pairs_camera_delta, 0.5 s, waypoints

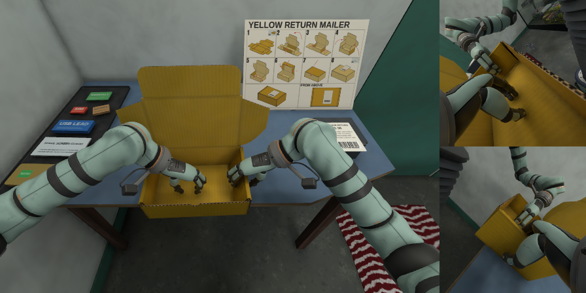R 61 99 524, -18 66 73, -98 -11 -14, 24, tips 12 25 103, 13 61 106, 3 62 105. L -80 113 532, 3 67 75, -100 8 -3, 27, tips 13 -19 104, 18 -58 105, 4 -59 105. Base. Head 0 35. Camera 1285, 0 -67 -74

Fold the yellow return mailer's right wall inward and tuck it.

R: position x=+4 y=+4 z=+7 rotation rx=-0.5 ry=+1.4 rz=-0.9 grip=-11 thumb thumb_x=+1 thumb_y=-3 thumb_z=+1 index index_x=+0 index_y=-5 index_z=-2 middle middle_x=+1 middle_y=-4 middle_z=-1 | L: position x=-2 y=+3 z=+4 rotation rx=-0.1 ry=+0.1 rz=+0.0 grip=+8 thumb thumb_x=+0 thumb_y=+8 thumb_z=+1 index index_x=+0 index_y=+0 index_z=+0 middle middle_x=+0 middle_y=+0 middle_z=+0
